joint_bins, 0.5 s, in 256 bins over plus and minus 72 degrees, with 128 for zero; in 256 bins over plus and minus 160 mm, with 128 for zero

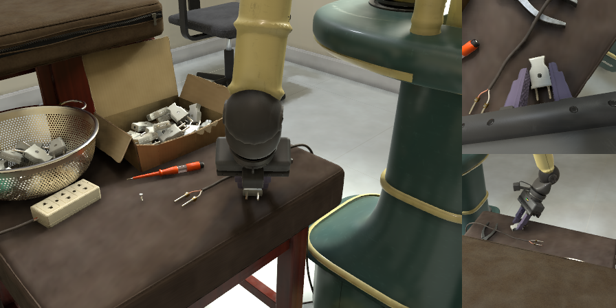R joints -94 65 6 99 147 -51 173, 80 395 21, 41 -40 -82, -71 -70 -1, 30. Torso joints 512. Camera -411 884 464, 65 -58 -49, -68 -74 -2

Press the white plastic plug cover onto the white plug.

128 126 128 129 128 127 128 1 128
